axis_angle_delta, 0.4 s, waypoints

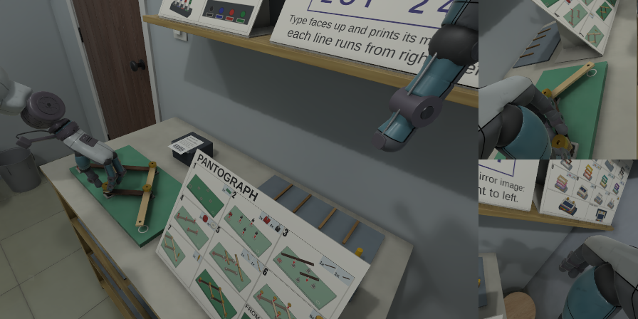R 591 -99 522, 0 -1 -100, 87 -50 0, 119, tips 21 -14 152, 30 130 154, 6 130 155. L 355 579 69, 0 0 -100, -82 58 0, 19, tips 21 -38 153, 33 -77 155, 9 -78 155. Base. Camera 334 -136 609, 48 66 -58, 83 -56 6

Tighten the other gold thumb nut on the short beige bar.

right position: 0.0 0.0 0.0; thumb: 0.0 0.0 0.0
left position: 0.0 0.0 0.0; rotation: 0.04 0.04 -1.00 10.0; gripper: 0.2; thumb: 0.1 -1.1 -0.3; index: -0.1 0.5 -0.2; middle: 0.0 0.4 -0.2
base: 0.0 0.0 0.0
